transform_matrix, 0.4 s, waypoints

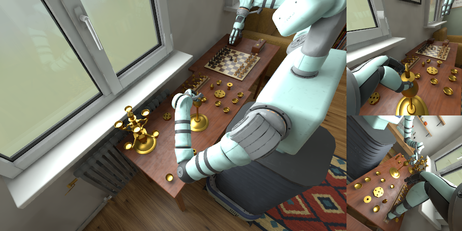R 416 -406 371, 0 0 -100, 0 100 0, 81, tips 13 -10 103, 18 89 104, 3 90 105. L 402 14 237, -27 -57 -77, -87 49 -6, 19, tips 12 -23 104, 19 -56 105, 5 -54 105. Base. Camera 37 536 909, 46 -41 -79, -76 -64 -11
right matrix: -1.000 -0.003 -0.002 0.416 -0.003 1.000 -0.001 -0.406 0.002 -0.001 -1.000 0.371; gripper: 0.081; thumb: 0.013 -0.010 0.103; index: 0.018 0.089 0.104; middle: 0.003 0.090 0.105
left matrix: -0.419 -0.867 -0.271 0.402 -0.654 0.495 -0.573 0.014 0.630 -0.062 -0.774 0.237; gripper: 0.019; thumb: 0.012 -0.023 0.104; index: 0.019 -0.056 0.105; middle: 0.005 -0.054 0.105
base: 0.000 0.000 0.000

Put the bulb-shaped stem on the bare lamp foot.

right matrix: -1.000 -0.003 -0.002 0.416 -0.003 1.000 -0.001 -0.407 0.002 -0.001 -1.000 0.371
left matrix: -0.418 -0.867 -0.269 0.402 -0.654 0.493 -0.573 0.014 0.630 -0.064 -0.774 0.165; gripper: 0.004; thumb: 0.016 -0.047 0.095; index: 0.018 -0.042 0.101; middle: 0.004 -0.045 0.101
